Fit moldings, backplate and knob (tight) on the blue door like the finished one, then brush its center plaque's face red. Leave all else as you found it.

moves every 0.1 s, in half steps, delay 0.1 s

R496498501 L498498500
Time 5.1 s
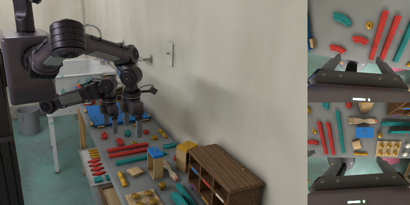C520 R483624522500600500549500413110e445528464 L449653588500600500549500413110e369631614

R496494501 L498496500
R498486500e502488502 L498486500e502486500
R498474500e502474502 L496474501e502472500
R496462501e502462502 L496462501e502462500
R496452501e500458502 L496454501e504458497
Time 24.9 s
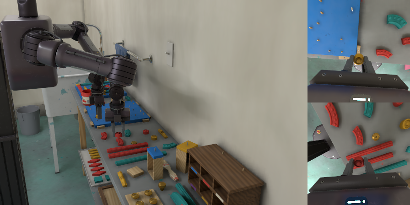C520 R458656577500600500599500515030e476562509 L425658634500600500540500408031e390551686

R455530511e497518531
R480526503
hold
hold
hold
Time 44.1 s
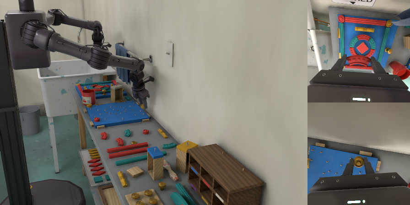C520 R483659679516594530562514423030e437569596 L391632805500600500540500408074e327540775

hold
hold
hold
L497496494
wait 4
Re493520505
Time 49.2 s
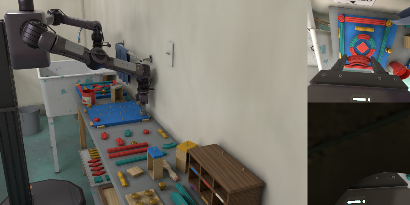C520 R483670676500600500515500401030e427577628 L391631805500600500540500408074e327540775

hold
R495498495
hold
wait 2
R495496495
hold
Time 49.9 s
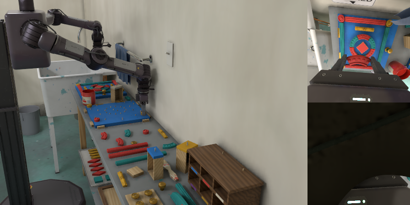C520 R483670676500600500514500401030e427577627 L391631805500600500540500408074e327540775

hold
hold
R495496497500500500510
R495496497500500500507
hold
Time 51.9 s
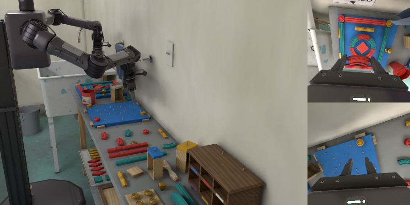C520 R465644673510599510522508403037e436572596 L391632805500600500540500408074e327540775

R421436471486490512500e534382499
R408436469486486514500e521396505
R403456472490484512500e511414508
R404506482493480505500e506444511
R413554489498480502500e501492518 Le508504499
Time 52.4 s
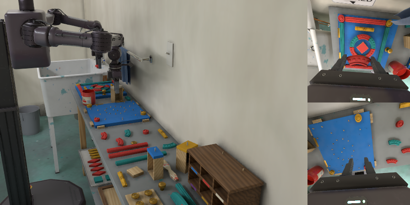C520 R440635666501600500535500406033e441548595 L391631805500600500540500408074e327540775

R435586496500482502500e497536521
R458594500500488502500e495544523
R477584497500494500500
R492554499
R498526498
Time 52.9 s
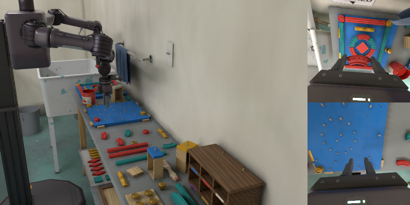C520 R430655666500600500543500410033e440556599 L391631805500600500540500408074e327540775

hold
hold
hold
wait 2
R502500498
R504500497
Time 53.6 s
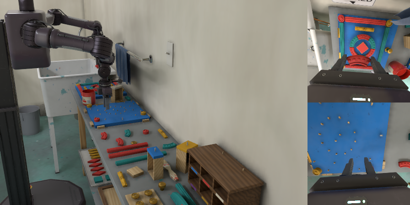C520 R430657666500600500543500410033e440558599 L391631805500600500540500408074e327540775

hold
hold
hold
B500498500
B500492500
B500484500
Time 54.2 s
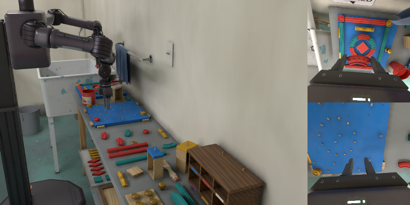C520 R431657666501600500543500410033e440558598 L391632805500600500540500408074e327540773

B500475500
B500467500
B501459500
B501453500
B501447500
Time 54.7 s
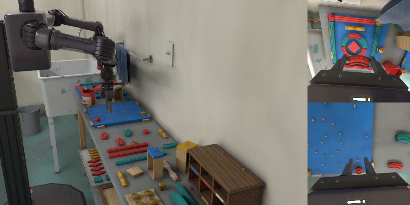C520 R438657650501600500543500410033e448558580 L398631789500600500540500408074e335540756

B500442500
B501438500
B501435499
B501432499
B500430500
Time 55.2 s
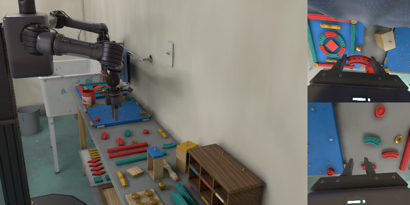C520 R452657619500600500543500410033e463558549 L412631758500600500540500408074e350540724

B501431500
B501432500
B501434500
B501436500
B501440500
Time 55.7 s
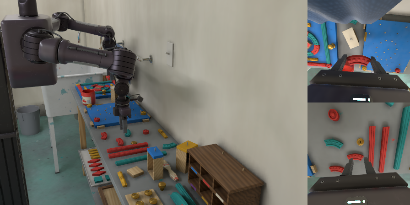C520 R466657588500600500543500410033e475558521 L427631727500600500540500408074e362540697

B500446500
B500452500
B500458500
B501464500
L498500500 B500472500
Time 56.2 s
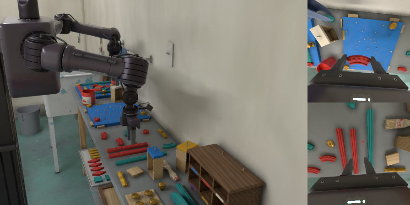C520 R478657561500600500543500410033e487558495 L439631700500600500540500408074e374540670

B500481500
B500490500
hold
hold
hold
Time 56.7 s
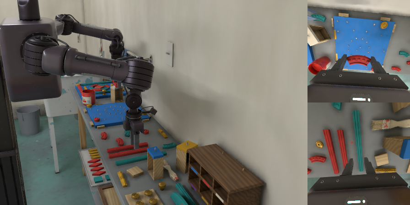C520 R482657553500600500543500410033e491558487 L442631692500600500540500408074e378540662

hold
hold
hold
hold
hold
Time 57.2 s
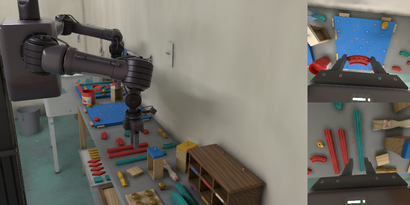C520 R482657553500600500543500410033e491558486 L442631692500600500540500408074e378540662

hold
R499524494
R501552490
R498566488
R501564490 L499496496
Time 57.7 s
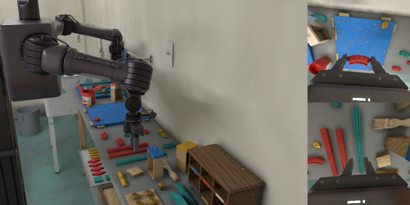C520 R482665552500600500543500410033e490563487 L442631692500600500540500408074e378540662

R499552494
R499534496500500500467
R500516498
hold
hold
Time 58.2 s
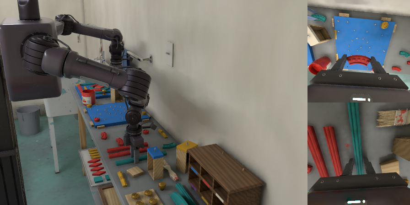C520 R482675552500600500543500410033e489567488 L442631692500600500540500408074e378540662

R499502496
hold
R499496496e503490506 L497502494
R499470496 L487522484503500491500
R500436502 L477546469504500483500
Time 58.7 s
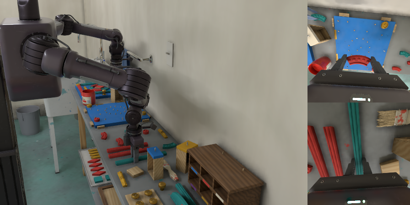C520 R482674551500600500543500410021e489565488 L442632692501600500540500408074e375541662

R510412513500502500500 L465566457504500475500
R524410525500504500500 L460580447505498469500
R526454528500506500500 L464590447507498469500
R522502523 L477590457506498473500
R514516510500502500500 L516574496501500494500
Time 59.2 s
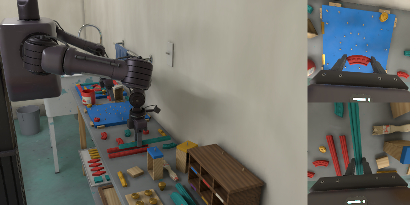C520 R486657557500600500540500409021e491559490 L433654680524597506540495408074e354548660

L552552537496502515500e622512516
L568528552494502525500e657508509
L567508557496500527500e656512491
L556498550498500527500e650524476
L544498540497500523500
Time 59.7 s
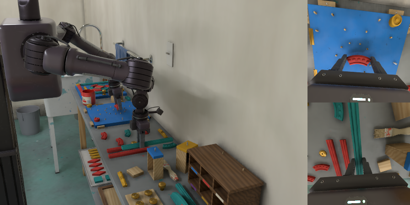C520 R488659558500600500540500408021e490560491 L446664690511599502540497408074e382550661

L530498526498500514500
L514496510
R498498498
L496496499
hold
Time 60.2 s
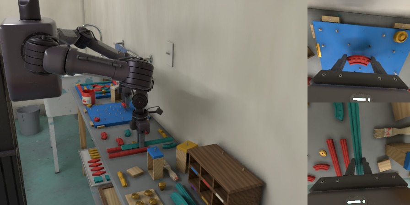C520 R488659558500600500540500408021e490560491 L453665696500600500540500408074e402555655

hold
hold
R499500496 L501496496
hold
hold
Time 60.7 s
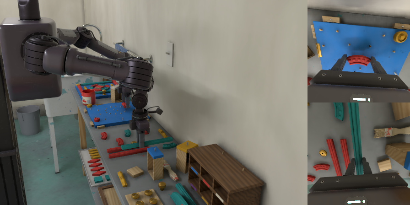C520 R488659558500600500540500408021e490560491 L454664696500600500540500408074e402555655

hold
L497510496500502500500
L497522496500504500500
L497526496
L497518496
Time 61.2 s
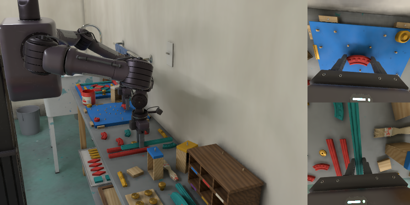C520 R488659558500600500540500408021e490560490 L454668696500600500538500408074e404557654

L497508496
L497500496
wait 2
L497500496500500500510
L497500496500500500506
hold
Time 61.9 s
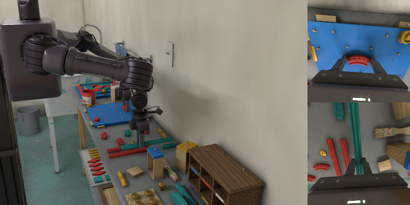C520 R488659558500600500540500408021e490560491 L454670696500600500538500408074e404559653

hold
hold
hold
L497482494
L501454492
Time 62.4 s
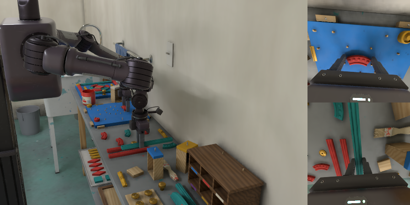C520 R488659558500600500540500408021e490560491 L454669696500600500538500408080e404558654

L516436473501500496530
R499498496 L542442441505500491500
L561454418506500487500
L569464409506500485500
L573472406506500485500
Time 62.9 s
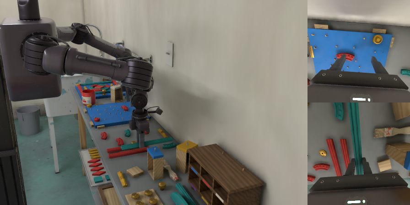C520 R488659558500600500540500408021e490560491 L464656683508600503538500408080e397550658

L571476407506500485500
L571482405504502487500
L571490405503502491500
L570502403501500494500e570508467
L569514405
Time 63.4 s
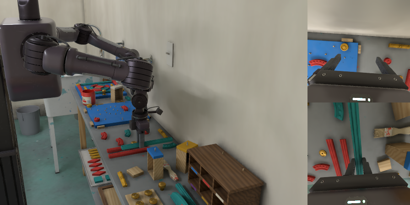C520 R488659558500600500540500408021e490560491 L484652657518598508538500407110e402550656

L569520407502500498500
L565526407
L565528407
L563528410500500498500
L557522419e565524424
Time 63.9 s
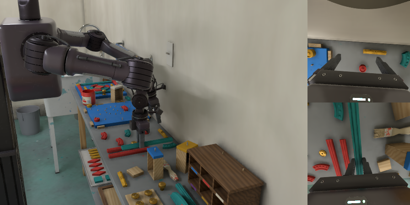C520 R488659558500600500540500408021e490560491 L503659632520598508538500407110e422556642

L543516437502500498500
L528508459
L508504485
hold
L496498503
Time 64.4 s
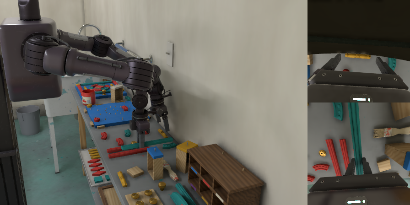C520 R488659558500600500540500408021e490560491 L512663620520597509538500408110e432561628

hold
L498512498
L498540498
L496554499500498500500
L498548498
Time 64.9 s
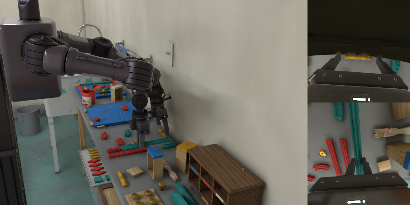C520 R488659558500600500540500408021e490560491 L512670620520598509539500408110e433565625

L498528500500500498460
L496510499500500498460
L496500501500500500460
hold
hold
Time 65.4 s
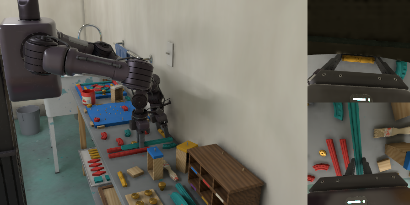C520 R488659558500600500540500408021e490560491 L512674620521597509539500408107e434568623

L496500499500500500460
L496500499500500500490
L496500499500500500490
L496482501500500500490
L494452501
L485430520e486454543
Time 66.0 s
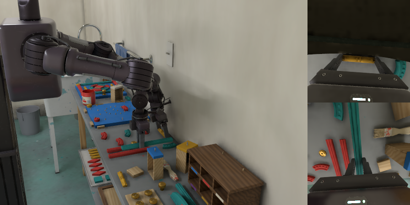C520 R488659558500600500540500408021e490560491 L512672620521597509539500408099e433567624

L463430550
L447448579
L437476594
L434492601e442486557
Re501496506 L434496603500498500500e443486549
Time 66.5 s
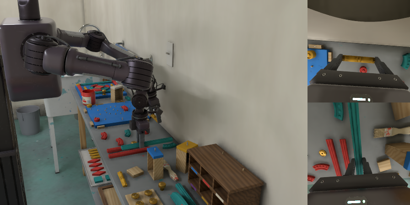C520 R488659558500600500540500408021e490560491 L499659641521597509539500408099e419556645

L434498601e443486541
L434496599
L434496601
L432496601
L434496601
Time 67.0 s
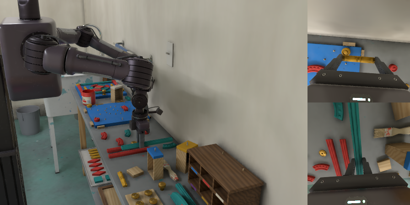C520 R488659558500600500540500408021e490559491 L483659667521597509539500408099e405553654

L434496601e466494515
L434496599e471492510
L436496599
L447508579
L467528547
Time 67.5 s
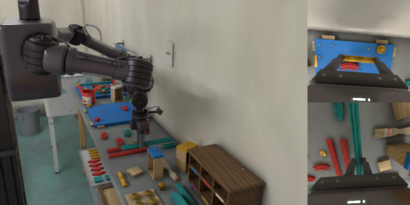C520 R488659558500600500540500408021e491559491 L464659697521597508539499408099e392553659

L485530520502498500500
L497514505
hold
L497496494
hold
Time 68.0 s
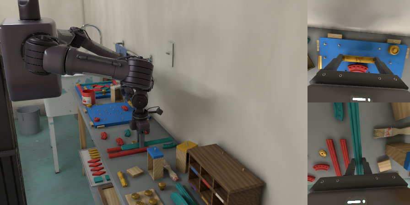C520 R488659558500600500540500408021e491559491 L462664700521597509540500408099e393555658

hold
hold
L500512498
L500524498
L499526496
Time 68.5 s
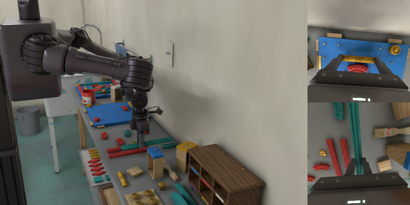C520 R488659558500600500540500408021e491559491 L462667700521597509540500408099e395557658

L499518496500500500500
L497508496
hold
hold
hold
L498500498500500500510
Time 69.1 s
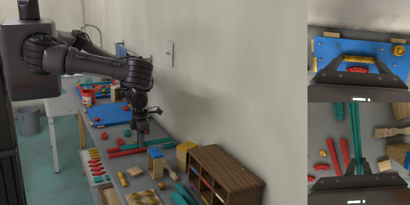C520 R488659558500600500540500408021e491559491 L462669700521597509540500408099e396559657

L498500498500500500506
hold
hold
hold
hold
L497484496
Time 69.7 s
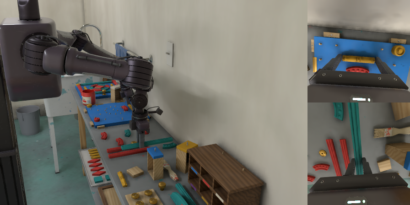C520 R488659558500600500540500408021e491559491 L462669700521597509540500408105e396559657

L497452494
L506430475498500502500
L519432437499500504500e499460508
L532452404497500507460e516472500
L538480389495500509460e537490490
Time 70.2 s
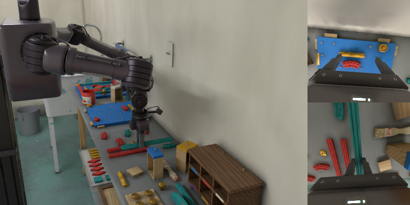C520 R488659558500600500540500408021e491559491 L466656688518598508540500408105e392550659

L541500383496500511460
L539506383495500509500
L537504383495502509500
L537502383497502509460e566510470
L539502381497500509461e571508461
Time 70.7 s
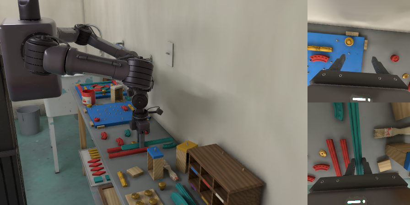C520 R488659558500600500540500408021e491559491 L478657657509600504540500408068e406551654

L539502381495500509500e574510455
L539504383495500509500
L537504385495500509500
L531512406497500507500
L517532441499500504500
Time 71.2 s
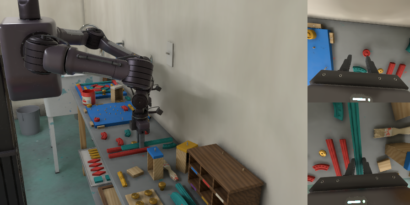C520 R488659558500600500540500408021e490559491 L488659626501600500540500408044e423555641

L506534473
L501516492
hold
hold
hold
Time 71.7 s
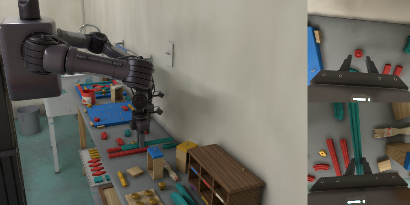C520 R488659558500600500540500408021e490559491 L490663623500600500540500408044e426558638

hold
hold
L496500501
hold
L496500501
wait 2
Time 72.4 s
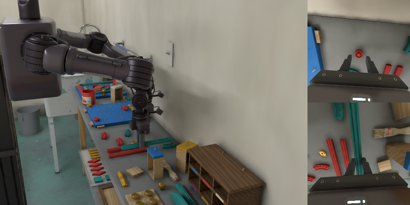C520 R488659558500600500540500408021e490559491 L489664623500600500540500408044e425558638

L498526498
L495552497
L495554497
L500538498500500500460e515520476
L498518498500500500460
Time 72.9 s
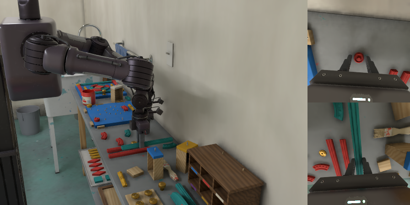C520 R488659558500600500540500408021e490559491 L489675623500600500540500408044e427564634

L498502498500500500460
hold
L498500498500500500469
hold
L498494498
L497466496500502498500
L499434490499508494500
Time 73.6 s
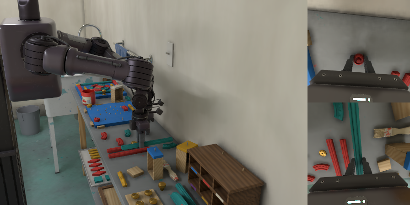C520 R488659558500600500540500408021e491559491 L489674623500600500540500408031e427563635

L499420468500524484500
L499422441498540472500
L500426429495548466500e458458545
L499434427491548469500
L501448437490540475500
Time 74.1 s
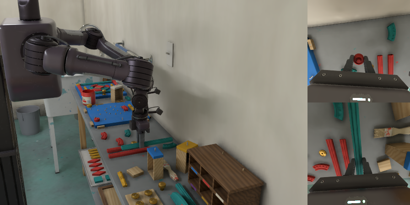C520 R488659558500600500540500408021e491559491 L490654610521598494508492401031e416551648

L501462453491530481500
L500480476494516489500
L499494490
hold
L498498498
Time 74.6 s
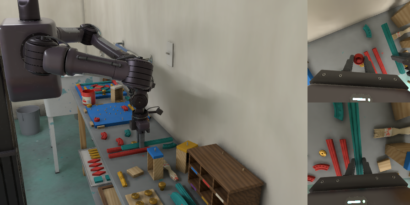C520 R488659558500600500540500408021e491559491 L490647602531594484489487401031e412550651

hold
B500504500
B500511500
B500520499
B500527499
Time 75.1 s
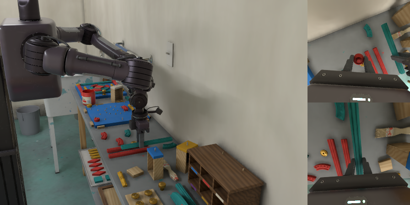C520 R487659561500600500540500408021e489559495 L489647605530594485489488401031e410550655

B500535500
B500541500
B500547499
B500551499
B499555500
